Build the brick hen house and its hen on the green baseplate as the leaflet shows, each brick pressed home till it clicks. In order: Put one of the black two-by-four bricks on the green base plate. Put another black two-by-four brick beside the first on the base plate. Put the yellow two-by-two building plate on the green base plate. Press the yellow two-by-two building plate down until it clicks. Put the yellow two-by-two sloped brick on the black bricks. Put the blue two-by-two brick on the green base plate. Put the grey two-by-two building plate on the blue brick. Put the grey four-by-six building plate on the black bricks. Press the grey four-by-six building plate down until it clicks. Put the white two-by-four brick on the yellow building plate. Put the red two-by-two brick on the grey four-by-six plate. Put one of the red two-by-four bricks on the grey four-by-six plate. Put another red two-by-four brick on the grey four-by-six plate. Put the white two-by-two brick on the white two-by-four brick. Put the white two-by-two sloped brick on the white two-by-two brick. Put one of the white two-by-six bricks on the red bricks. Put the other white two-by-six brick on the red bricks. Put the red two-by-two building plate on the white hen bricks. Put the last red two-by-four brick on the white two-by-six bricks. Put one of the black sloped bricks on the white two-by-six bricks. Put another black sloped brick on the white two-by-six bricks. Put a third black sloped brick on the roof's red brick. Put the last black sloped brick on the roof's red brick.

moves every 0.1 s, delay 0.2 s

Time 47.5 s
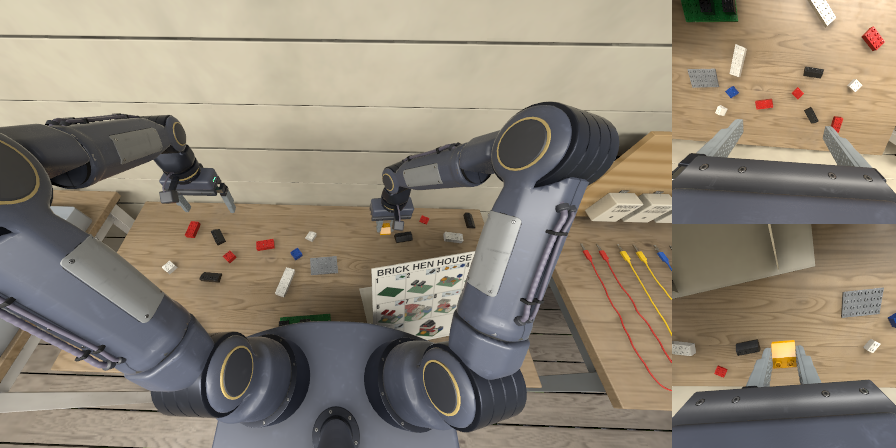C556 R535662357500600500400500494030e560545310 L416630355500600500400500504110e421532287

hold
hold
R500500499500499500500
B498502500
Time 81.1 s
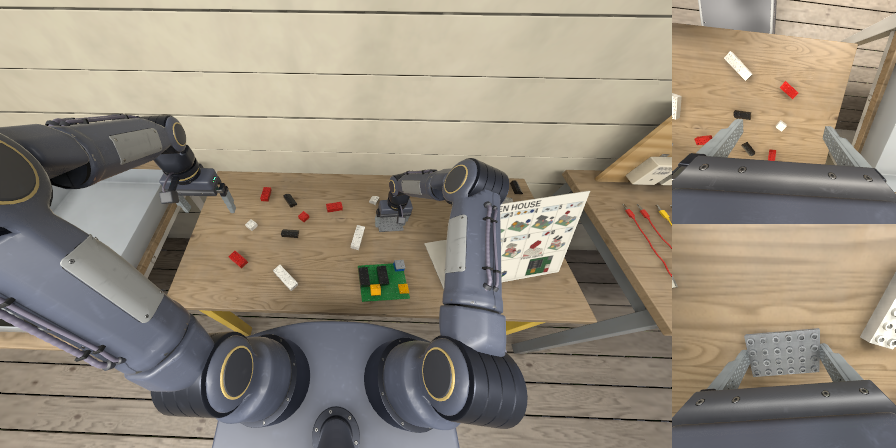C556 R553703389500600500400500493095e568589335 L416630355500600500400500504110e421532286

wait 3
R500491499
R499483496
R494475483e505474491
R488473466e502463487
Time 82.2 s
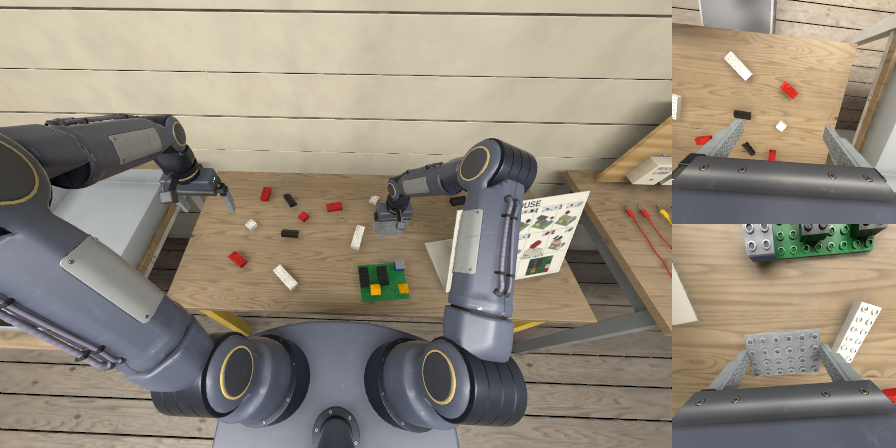C556 R546690371500600501400500493095e566569328 L416630355500600500400500504110e421532286

R477492437
R478496440
R480502445
R484508456
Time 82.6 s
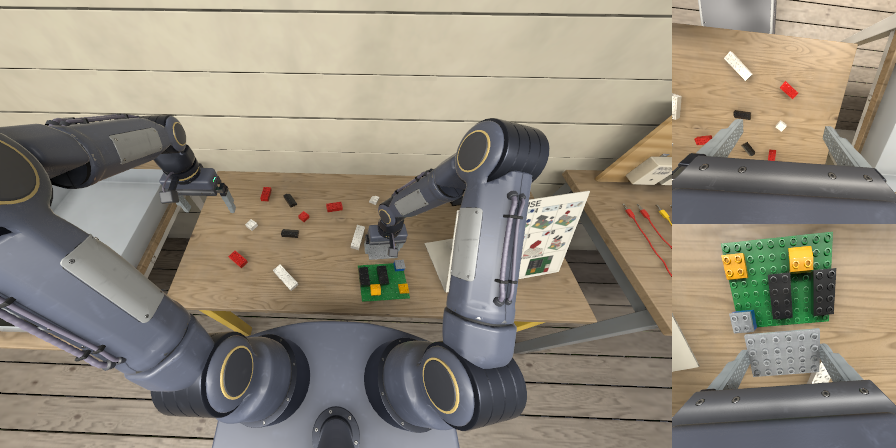C556 R536687346500600500400500494095e555556322 L416630355500600500400500504110e421532287

R491513473
R497515488
R500511497
hold
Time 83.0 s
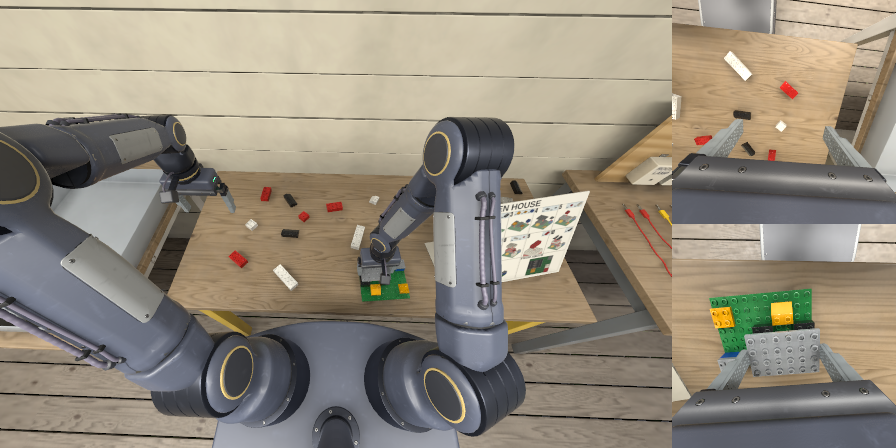C556 R531691334500600500400500494095e545556321 L416630355500600500400500504110e421532287

hold
hold
R500501500
R500504500
R500505499
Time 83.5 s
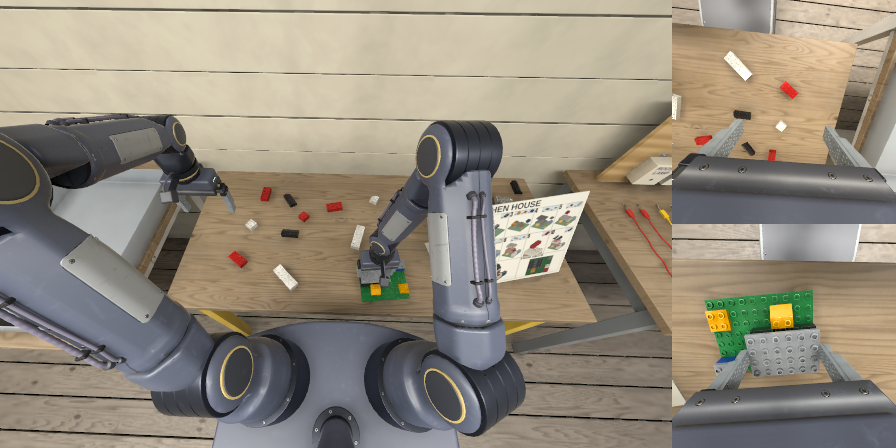C556 R531693334500600500400500494095e543558323 L416630355500600500400500504110e421532287

R500504499
R500504499
R500504499
R500503500
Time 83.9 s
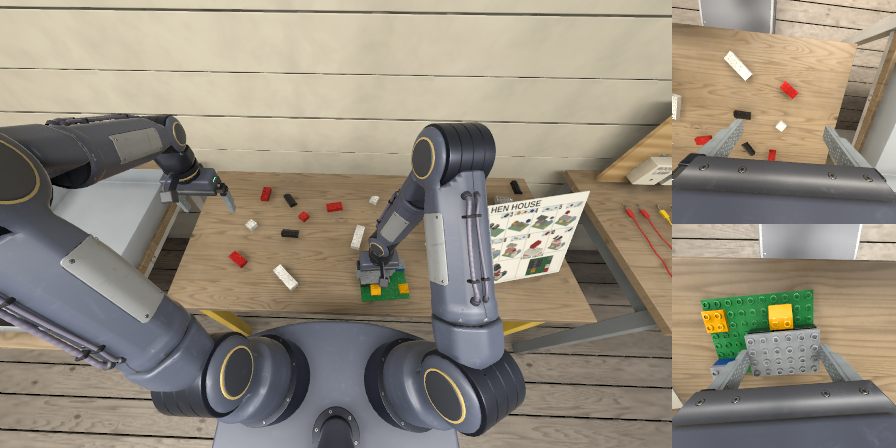C556 R531696334500600500400500494095e541560324 L416630355500600500400500504110e421532287

R501503500
hold
hold
R500498499
R500495499
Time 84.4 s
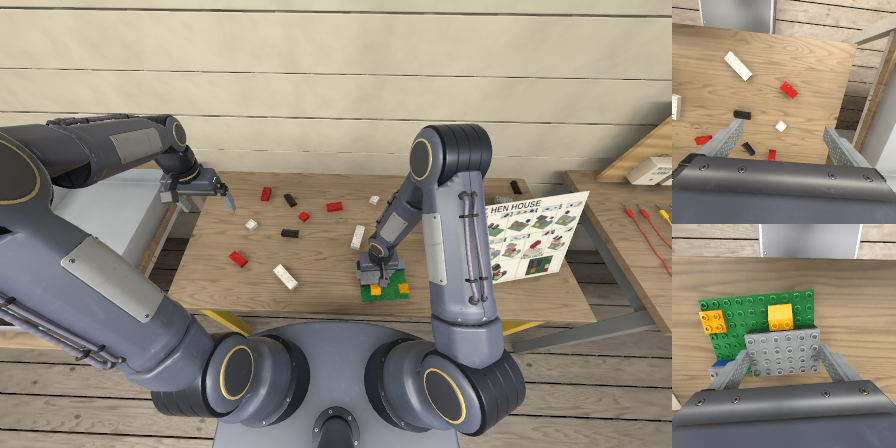C556 R531696334500600500400500494095e541561325 L416630355500600500400500504110e421532287

R500495499
R501497499
R501500499
R501501499
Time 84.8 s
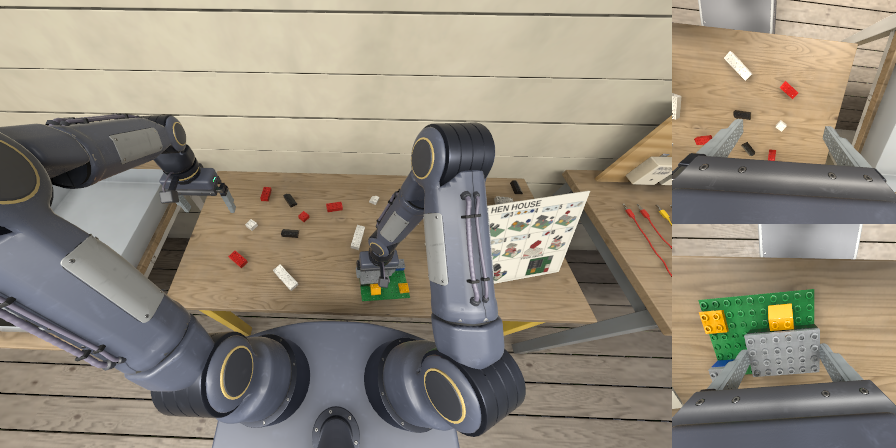C556 R531695334500600500400500494095e542559324 L416630355500600500400500504110e421532286

R501502499
R500502499
R500503500
R500502500
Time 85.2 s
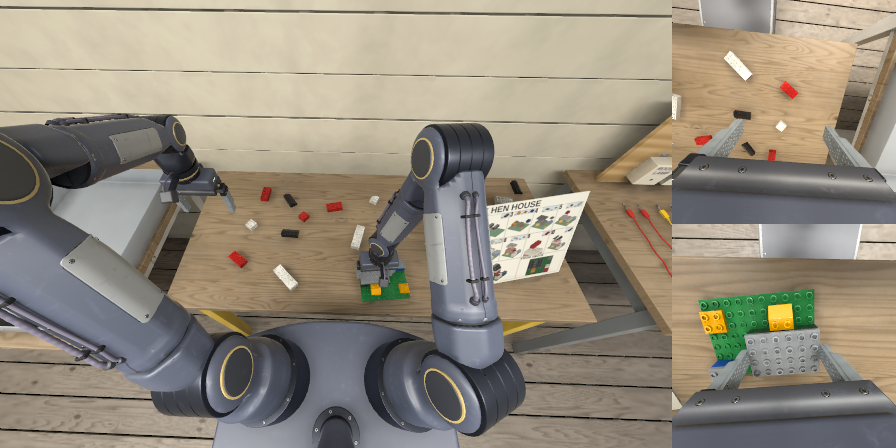C556 R531696334500600500400500494095e541560324 L416630355500600500400500504110e421532286

hold
hold
R501502499501500500510
hold
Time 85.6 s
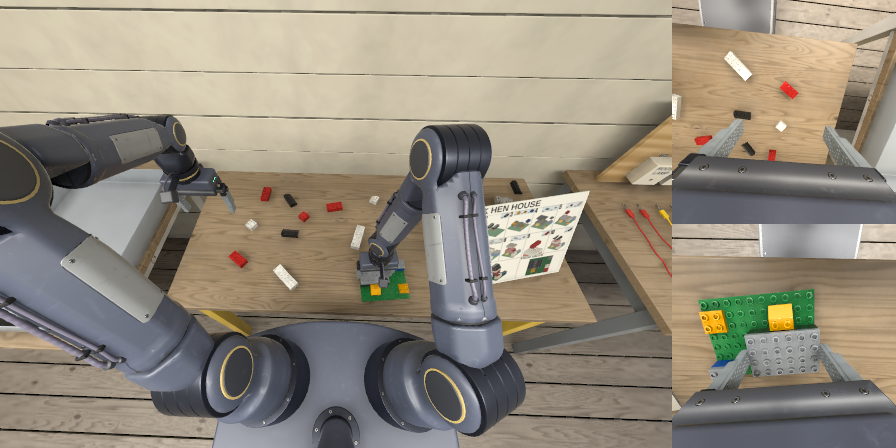C556 R531696334500600500400500494095e541561325 L416630355500600500400500504110e421532287

hold
R501502499500500500500
hold
hold
